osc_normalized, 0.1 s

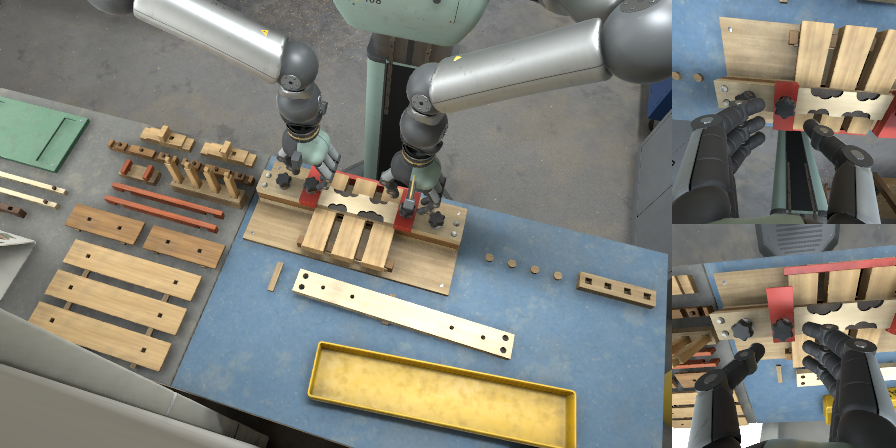R 372 -119 150, -1 0 -100, 1 100 0, 44, tips 0 -32 145, 23 29 147, 0 29 147, -23 29 147. L 373 97 154, 1 1 -100, 0 -100 -1, 44, tips 0 32 145, 23 -30 147, 0 -30 147, -23 -30 147. Base. Camera 898 125 1064, -42 -15 -90, -29 96 -3

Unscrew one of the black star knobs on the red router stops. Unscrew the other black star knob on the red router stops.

[-0.001, -0.003, -0.011, 0.000, 0.001, -0.055, 0.32, 0.000, 0.000, 0.000, 0.000, -0.009, 0.000, 0.000, -0.009, 0.000, 0.000, -0.009, 0.000, -0.001, -0.003, -0.017, 0.000, 0.002, -0.097, 0.33, 0.000, -0.014, -0.001, 0.000, 0.000, 0.000, 0.000, 0.000, 0.000, 0.000, 0.000, 0.000, 0.000, 0.000, 0.000]
